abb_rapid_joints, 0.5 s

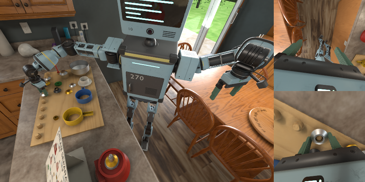R joints 82 96 -95 68 -80 71 -15, 243 -760 46, 1 0 -100, -27 -96 0, 56. L joints 16 116 23 115 128 -104 63, 271 403 388, 0 0 -100, 49 -87 0, 110. Torso joints 514. Base. Camera 786 75 797, -71 -12 -69, -23 97 6
T_ROB_R: MoveAbsJ [82.4,96.2,-94.6,67.6,-80.0,71.3,-14.6], vmax, fine, tool0;
T_ROB_R: g_MoveTo 56.1;
T_ROB_L: MoveAbsJ [16.4,116.0,22.7,115.5,127.5,-103.9,62.7], vmax, fine, tool0;
T_ROB_L: g_MoveTo 110.0;
Set_torso [513.9];
Set_base [0.0,0.0,0.0];

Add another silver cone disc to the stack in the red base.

T_ROB_R: MoveAbsJ [87.4,99.4,-85.2,85.7,-87.1,82.7,-2.7], vmax, fine, tool0;
T_ROB_R: g_MoveTo 51.2;
T_ROB_L: MoveAbsJ [17.4,115.9,22.9,115.4,127.8,-104.4,62.8], vmax, fine, tool0;
Set_torso [511.5];
